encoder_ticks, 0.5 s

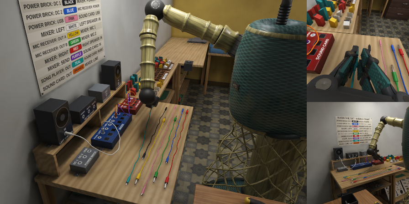R joints 115 23 28 118 -79 -90 20, 531 -320 109, -30 -76 -57, -86 48 -18, 10. Torso joints 671. Base. Camera 741 909 762, -14 -87 -46, -99 15 2
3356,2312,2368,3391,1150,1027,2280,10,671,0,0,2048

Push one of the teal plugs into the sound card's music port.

3500,2514,2328,3457,1044,1164,2467,0,671,0,0,2048
